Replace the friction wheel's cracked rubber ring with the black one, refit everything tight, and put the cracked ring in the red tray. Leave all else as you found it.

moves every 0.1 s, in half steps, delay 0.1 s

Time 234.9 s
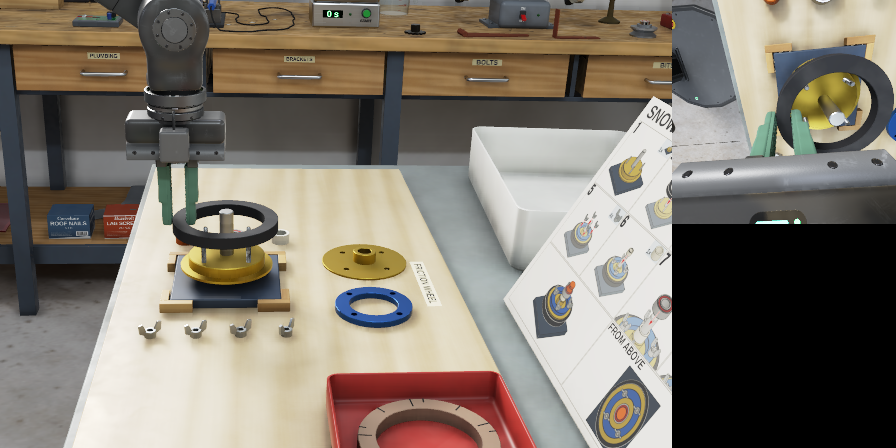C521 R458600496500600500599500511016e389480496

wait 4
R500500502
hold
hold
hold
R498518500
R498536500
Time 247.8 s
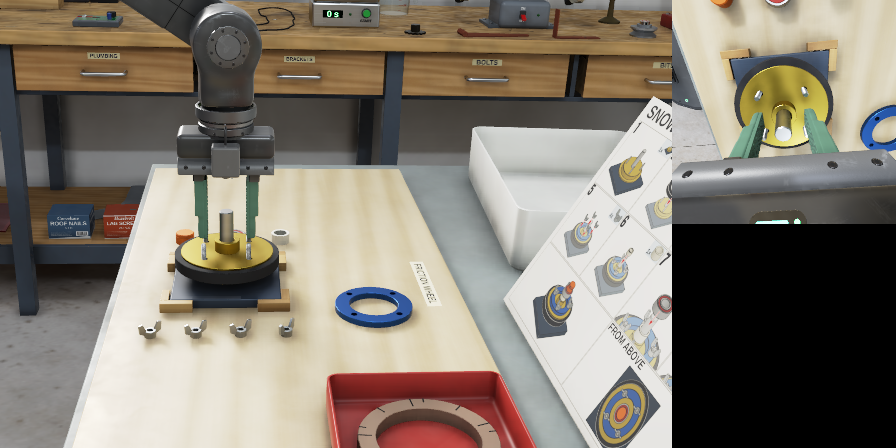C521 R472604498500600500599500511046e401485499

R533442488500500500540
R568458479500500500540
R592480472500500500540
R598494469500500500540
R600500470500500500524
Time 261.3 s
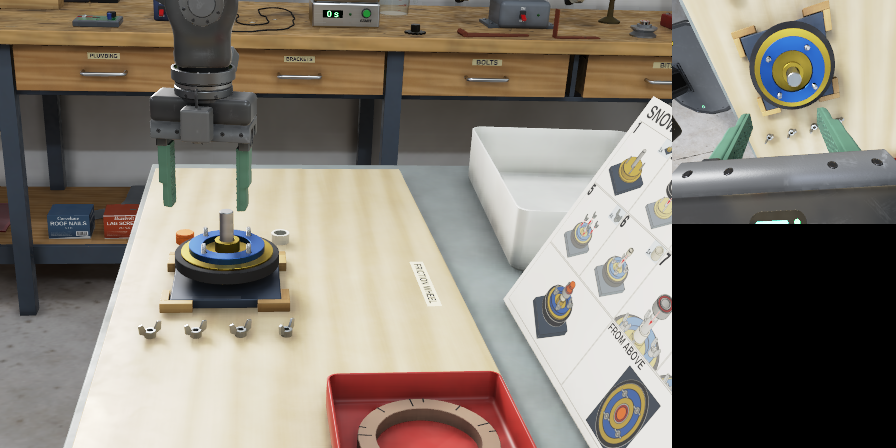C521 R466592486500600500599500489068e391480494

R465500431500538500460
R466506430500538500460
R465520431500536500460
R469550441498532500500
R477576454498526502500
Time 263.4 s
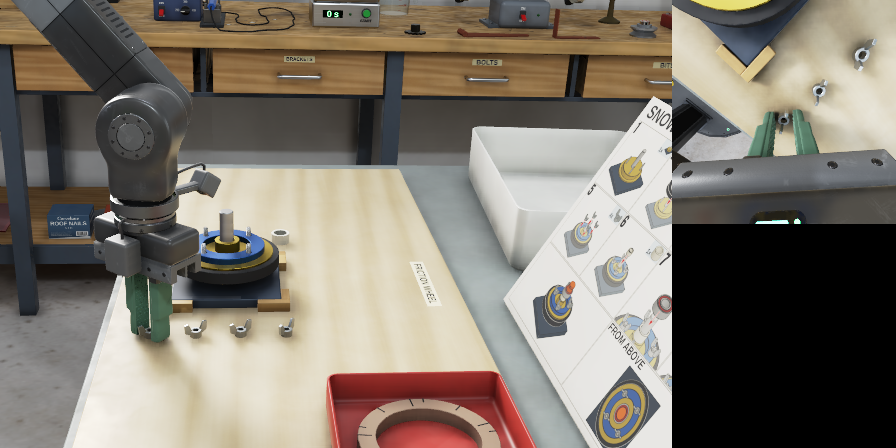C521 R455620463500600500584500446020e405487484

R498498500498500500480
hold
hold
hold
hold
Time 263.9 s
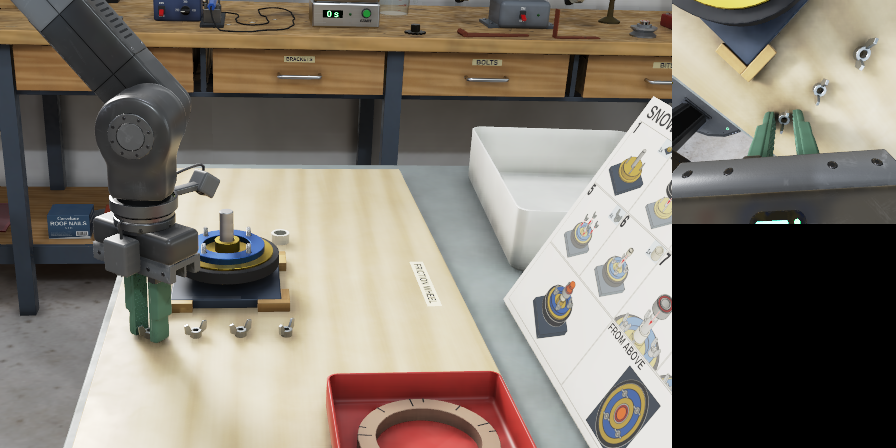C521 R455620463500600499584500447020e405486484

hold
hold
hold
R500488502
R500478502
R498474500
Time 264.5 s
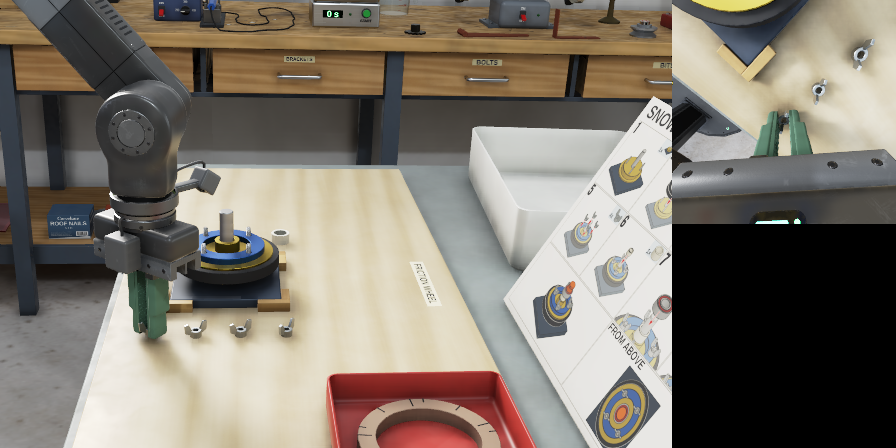C521 R455619463500600499584500447011e405486484

R498474500
R498456500
R498436502500498500500
R500416510500486500500
R504410521502468500500
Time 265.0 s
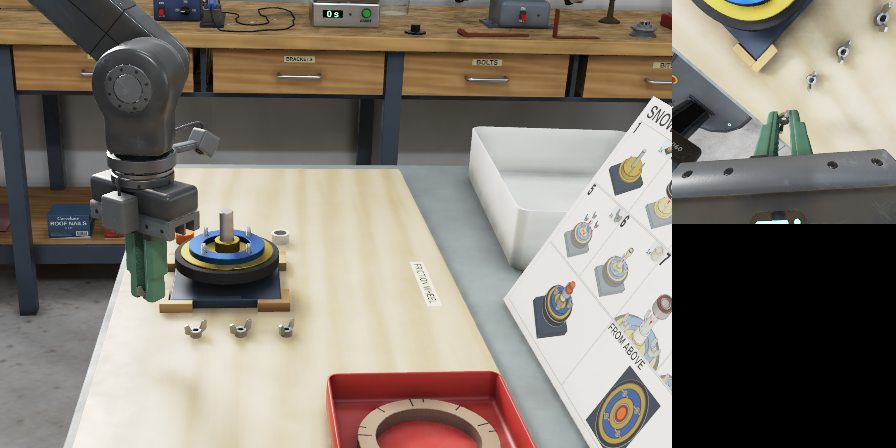C521 R455606463500600499585500448011e396482485

R506426538502442500500
R512452551500418500500
R514474560500408500500
R512488560500406500500
R512496560502406500500
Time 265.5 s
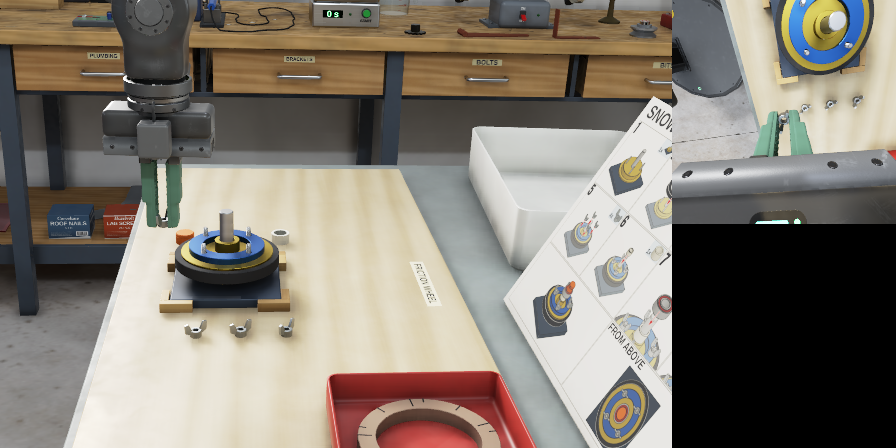C521 R458592474500600499600500504011e385478489

R514500560502406500500
R514500558500406500500
R513500558500406498500
R513500558502406498500
R513500558502408500500
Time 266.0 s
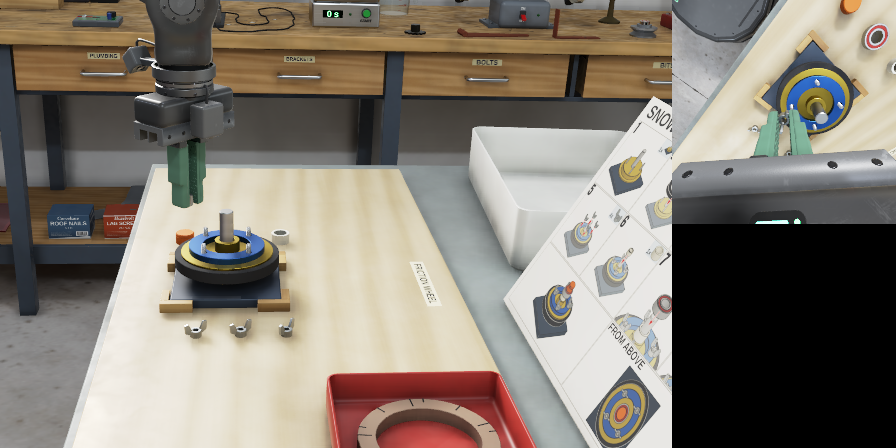C521 R462592492500600500552500585011e386479494

R511510557500410500500
R510524551500418500500
R506542530502450500500
R502550511502482500500
R500534500
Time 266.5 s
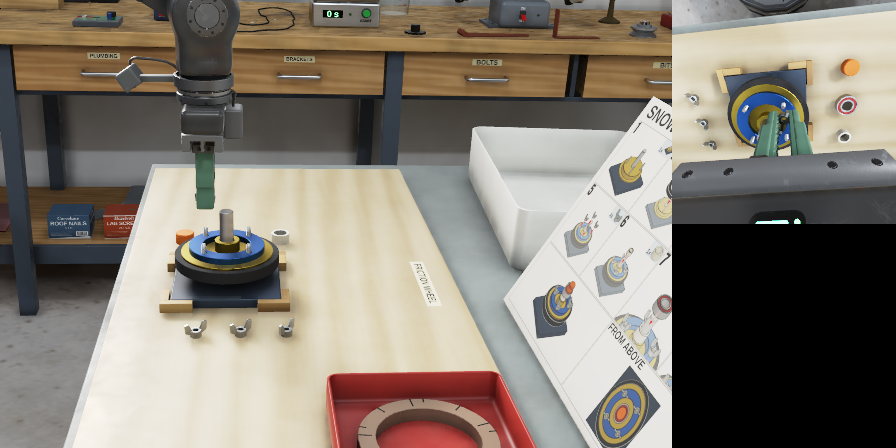C521 R465599504500600500489500599011e392481499

hold
hold
hold
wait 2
R496504497
R496510497
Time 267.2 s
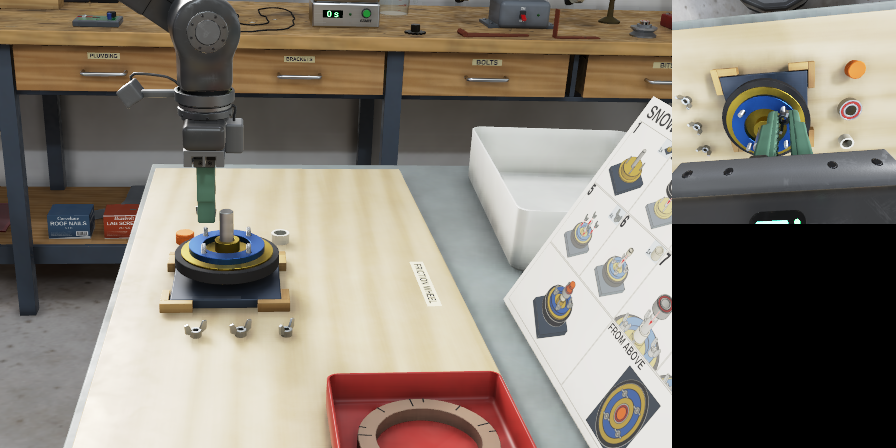C521 R465601504500600500489500599011e395482500

R498512498
R498510500
R498508500
R498506500
R498506500
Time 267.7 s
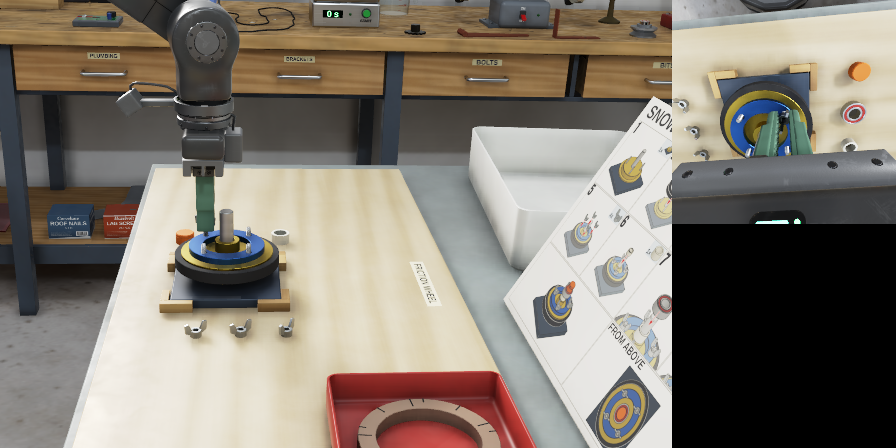C521 R465604504500600500489500599011e397483500

R498506500
hold
hold
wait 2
R498500500500544500500
R498502500500588500500
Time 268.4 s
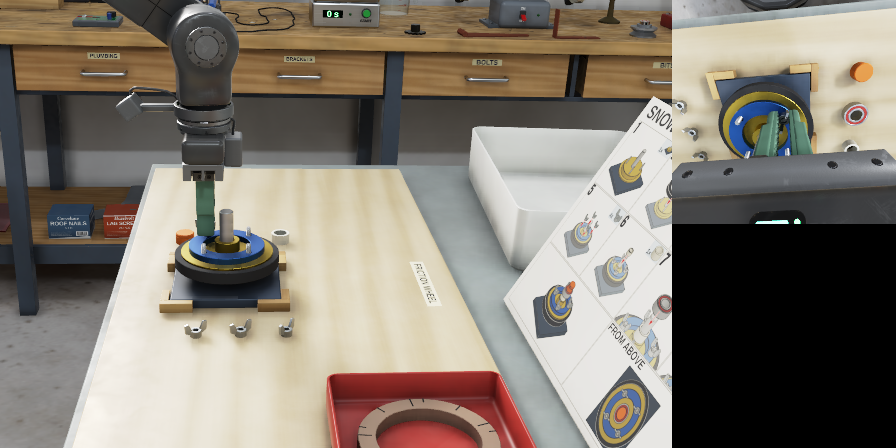C521 R465606504500600500489500599011e397483501

R498502500500604500500
R498502500500604500500
R498502500500604500500
R498502500500606500500
R498502500500606500500
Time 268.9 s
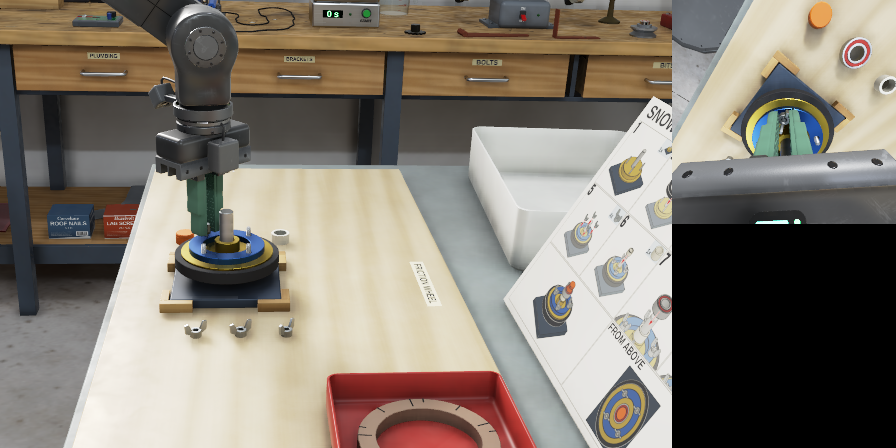C521 R465606503500600500572500570011e397483501

R500502500500604500500
R500502500500604500500
R500502500500606500500
R500502500500606500500
R500502500500604500500
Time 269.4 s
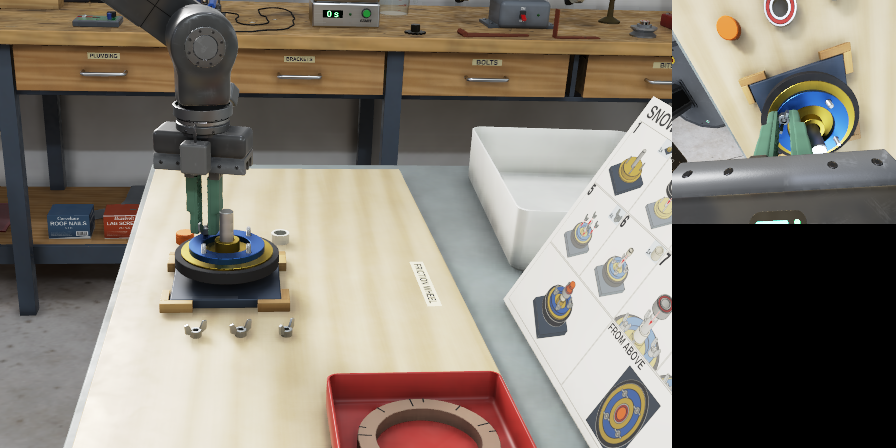C521 R465606503500600500598500478011e397483501

R500502500500604500500
R500502500500606500500
R500502500500606500500
R500502500500604500500
R500502500500604500500
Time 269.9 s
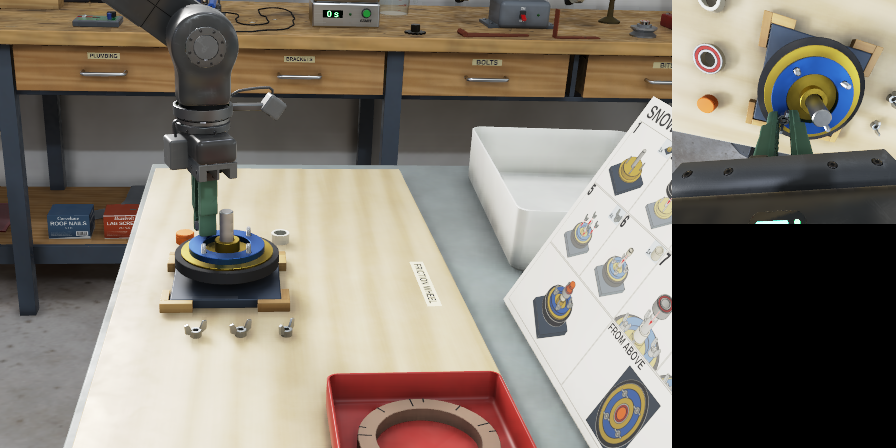C521 R464606503500600500535500406011e397484501

R500502500500606500500
R500502500500606500500
R500502500500604500500
R500502498500604500500
R500502498500606500500
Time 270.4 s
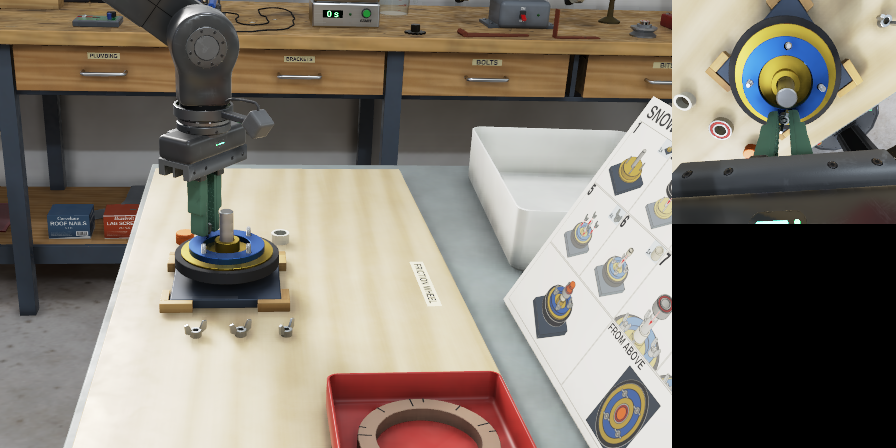C521 R465606504499600500441500419011e398484501

R500502498500606500500
R500502498500604500500
R500502498500604500500
R500502498500606500500
R500502498500606500500
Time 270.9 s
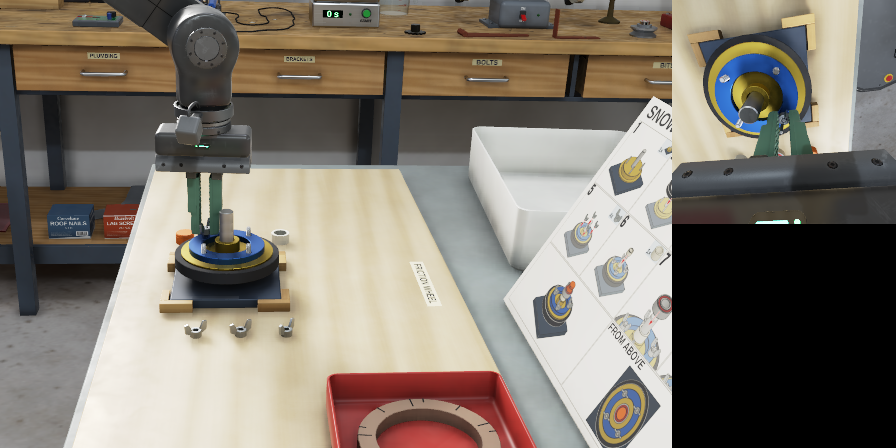C521 R465606504500600501400500495011e398484501

R498502498500604500500
R498502498500604500500
R498502500500598500510
R498502500500562500509
hold
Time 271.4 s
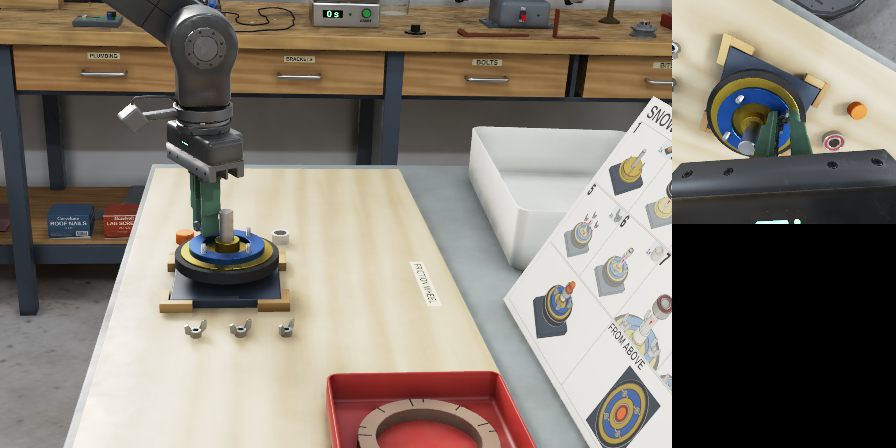C521 R465606504500600501441500580011e397483501

hold
R498496498
R498478498500492500500
R498462500500478500500
R498472500500446500500
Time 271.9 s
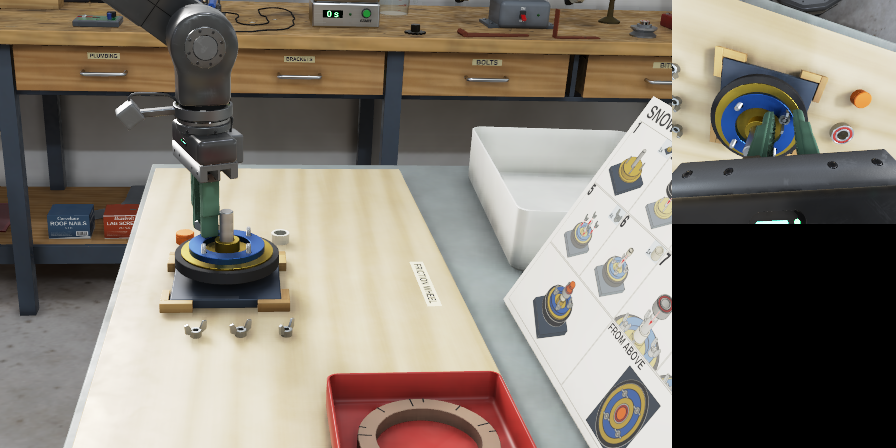C521 R465605503500600501454499589020e396483500

R498490500500414500500
R500498500500400500500
R500498500500398500500
R498500500500396500500
R498500500500396500500
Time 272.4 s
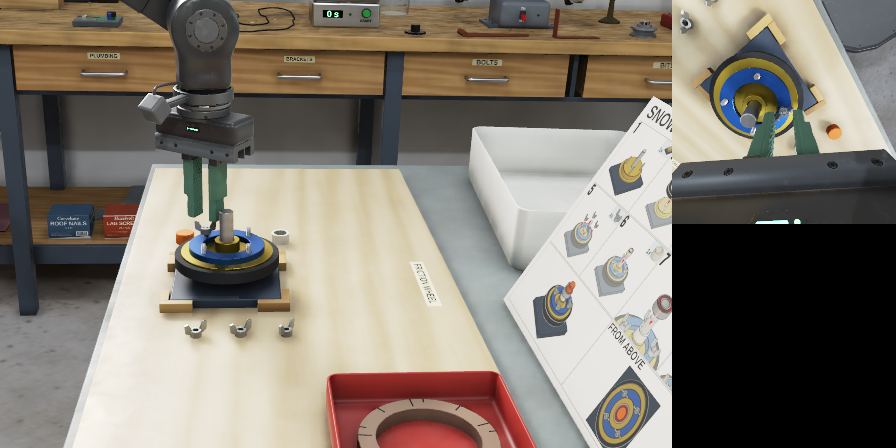C521 R465601504500600501406500533020e395482500

R498500500500398500500
R498498500500398500500
R498498500500396500500
R498500500500396500500
R498500500500398500500
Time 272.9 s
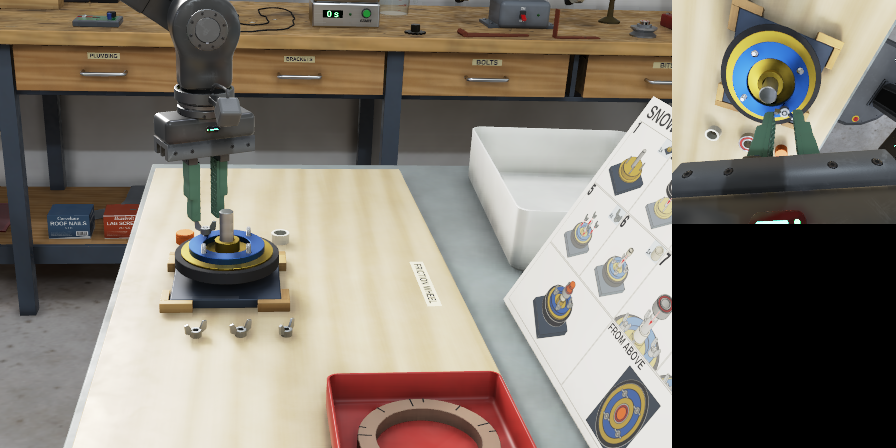C521 R465601504499600500420500440020e395482500

R498498500500398500500
R498498500500396500500
R498500500500396500500
R498500500500396500500
R498498500500398500500
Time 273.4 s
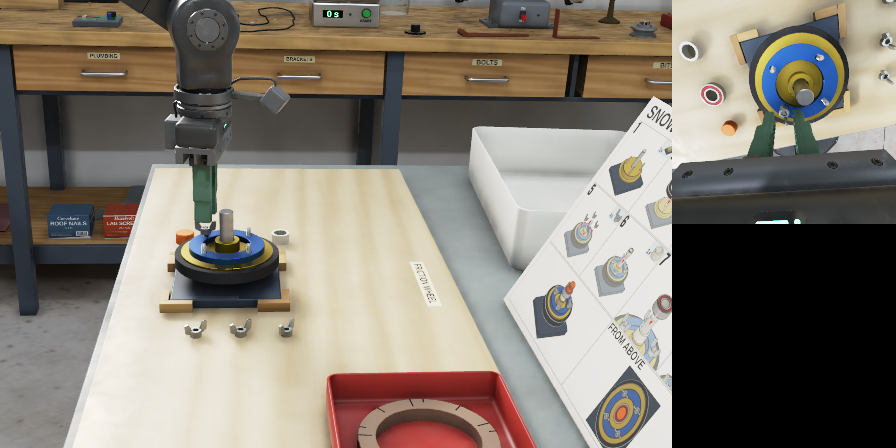C521 R465601504500600500495500400020e395482500

R498498498500398500500
R498498498500396500500
R498500500500396500500
R498500500500398500500
R498498500500398500500
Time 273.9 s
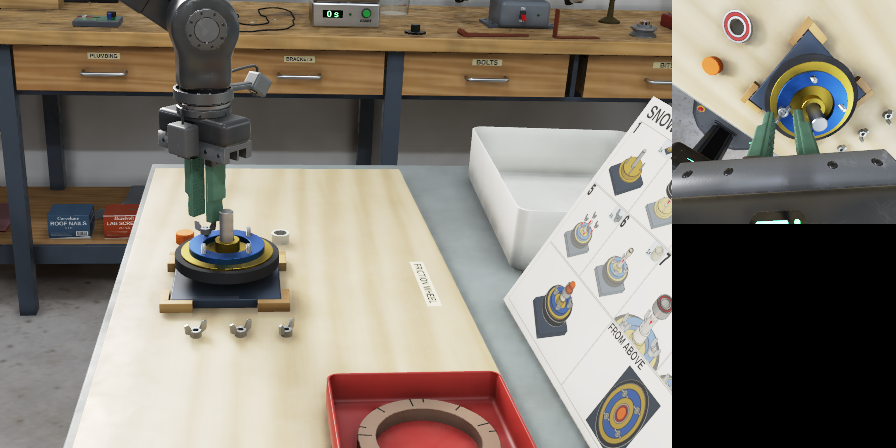C521 R465601503500600499580500440020e394482500

R500498500500396500500
R500498500500396500500
R498500500500396500500
R498500500500398500500
R498498500500398500500
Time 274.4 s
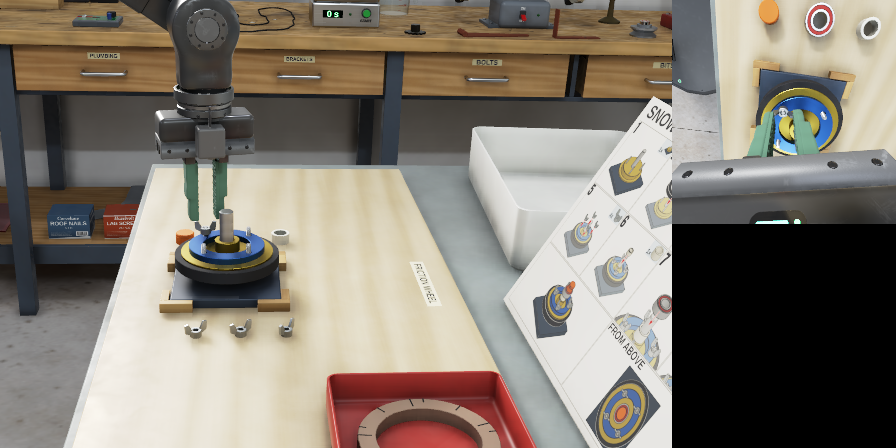C521 R465601504500600499591500542020e395482500

R498498500502396500500
R498498500502396500500
R498500500500398498500
R498500500500404498500
R498498500500440500500
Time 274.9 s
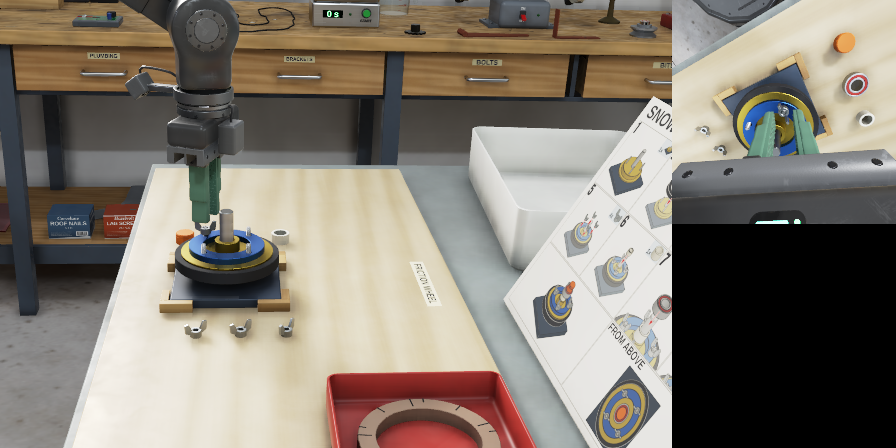C521 R465601504500600500516500599020e394482500

R498498500500480500500
hold
R498498500500500500500
hold
R500502500
R498514498
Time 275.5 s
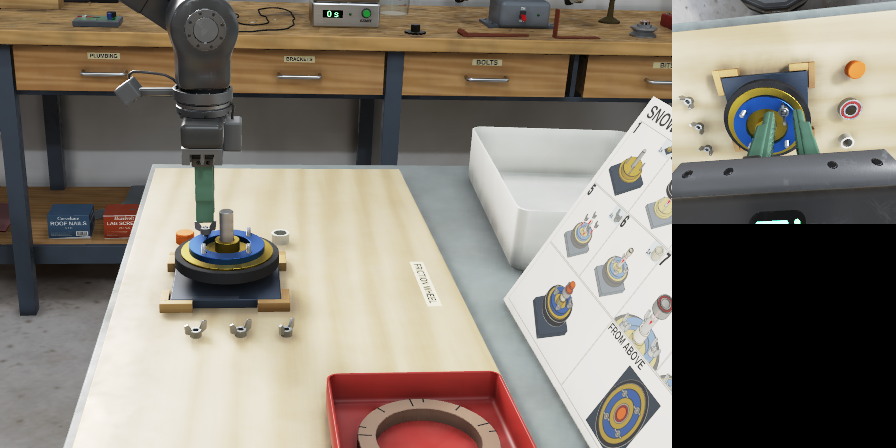C521 R465601504500600500489500599020e394482500

R496524497
R496522499
R498514500
R498506500
hold
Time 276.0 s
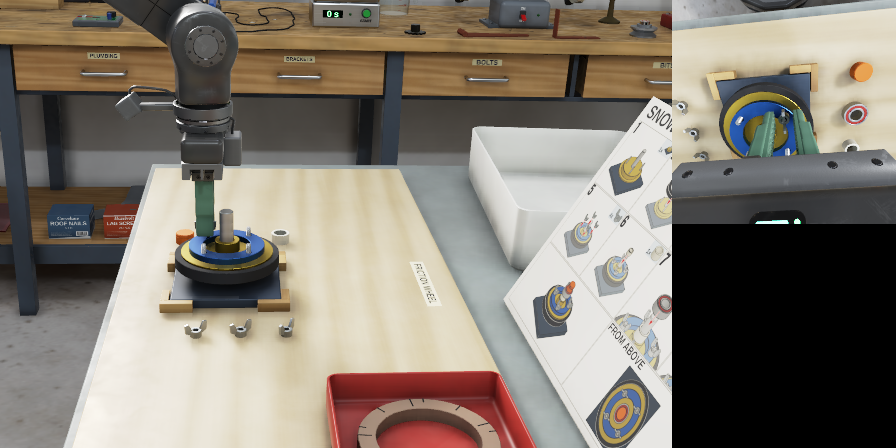C521 R465606503500600500489500599020e397483501

hold
R498498500500500500480
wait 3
R498500500
hold
R498500500500524500500
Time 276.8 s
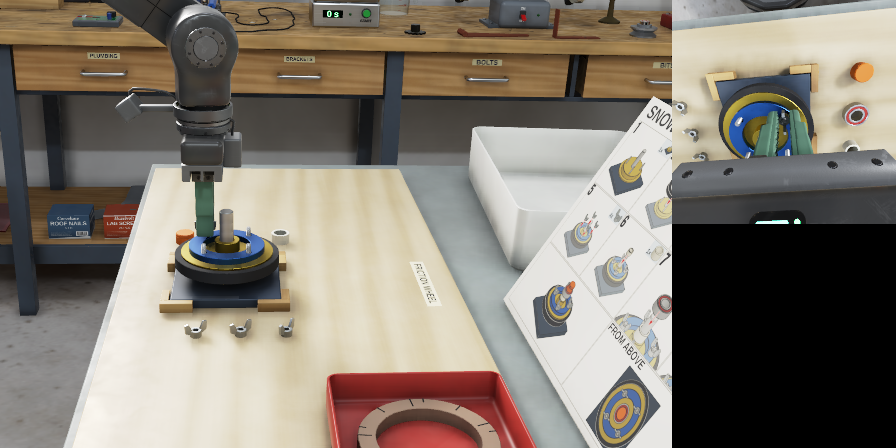C521 R465606503500600500489500599012e397483501

R498500500500566500500
R498500500500594500500
R498500500500602500500
R498500500500604500500
R498500500500604500500
